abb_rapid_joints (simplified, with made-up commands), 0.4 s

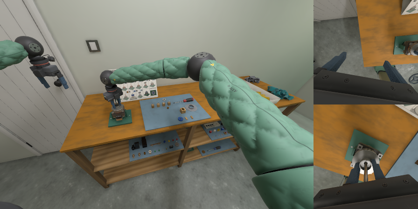R joints 98 -6 -104 80 -80 77 -152, 702 339 985, 0 0 -100, 82 -57 0, 35. L joints 130 82 -121 102 97 -97 19, 656 651 1149, 0 0 -100, 0 -100 0, 110. Torso joints 689. Camera 149 16 1459, 78 5 -63, 7 -100 1
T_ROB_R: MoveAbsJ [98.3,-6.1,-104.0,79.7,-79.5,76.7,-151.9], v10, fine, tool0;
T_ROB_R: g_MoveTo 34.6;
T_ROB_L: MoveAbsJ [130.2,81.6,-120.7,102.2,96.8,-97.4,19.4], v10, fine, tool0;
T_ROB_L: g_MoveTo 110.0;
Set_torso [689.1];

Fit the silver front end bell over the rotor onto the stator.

T_ROB_R: MoveAbsJ [97.8,-6.2,-104.4,79.6,-79.9,76.3,-151.8], v30, fine, tool0;
T_ROB_R: g_MoveTo 25.3;
